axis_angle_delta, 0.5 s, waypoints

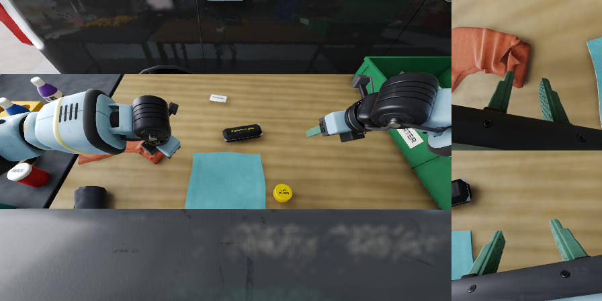R 468 -288 139, 42 7 -91, 18 -98 1, 65. L 447 207 74, 23 26 -94, -51 -79 -34, 36. Base. Head 0 58. Camera 164 -1 518, 53 0 -85, 0 -100 0

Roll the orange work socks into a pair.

right position: 0.0 0.1 0.0
left position: 0.9 0.9 -2.1; rotation: -0.03 0.07 1.00 3.1; gripper: 3.1
base: 0.0 0.0 0.0
